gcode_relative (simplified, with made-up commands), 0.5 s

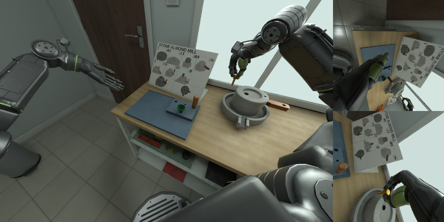R 422 -493 236, -4 -26 -97, 98 -18 0, 9, tips 15 34 124, 24 59 125, 6 58 126, -10 42 56, -22 41 51. L 621 -9 262, -9 -100 4, -26 6 96, 30, tips 56 -104 75, 27 -144 97, 4 -154 102, -18 -145 97, -40 -124 85. Base. Camera 98 -31 477, 66 -25 -71, -36 -93 0

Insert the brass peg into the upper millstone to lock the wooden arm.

T1 G91 G1 X-52.8 Y-99.2 Z-10.9 A0.3 B0.1 C-9.7 S0.0
T2 G91 G1 X0.0 Y0.0 Z0.0 A0.0 B0.0 C0.0 S29.7
